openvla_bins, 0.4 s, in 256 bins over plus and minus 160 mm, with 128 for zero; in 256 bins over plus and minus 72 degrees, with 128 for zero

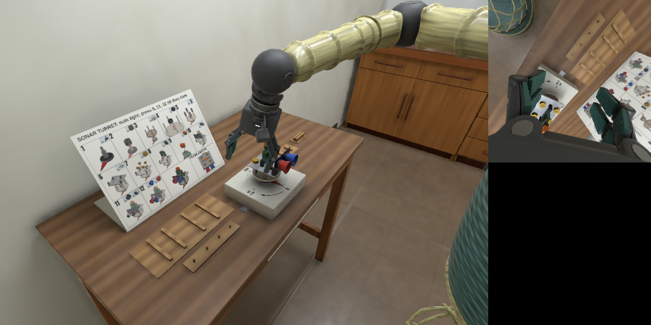R 14 -13 715, -19 72 67, -94 -33 9, 88. Base. Camera 648, 0 -81 -59

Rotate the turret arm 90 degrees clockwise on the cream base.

144 93 166 124 93 80 201 128 128 128
